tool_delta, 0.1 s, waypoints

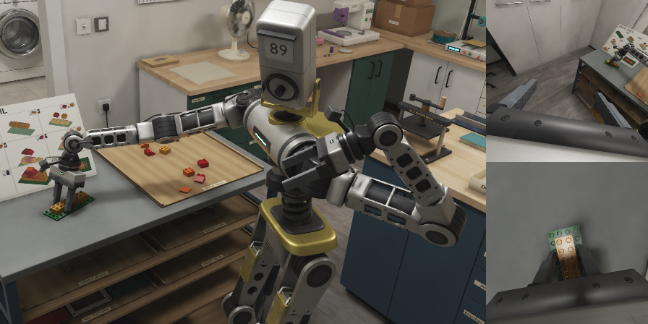R -512 959 1428, -17 95 -28, -84 0 54, 43. L 132 532 955, -85 52 0, 8 13 99, 110. Base. Camera 985, 3 47 88, 100 -7 0

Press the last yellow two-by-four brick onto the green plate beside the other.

R501500500500500500501 L500500500 B500500500
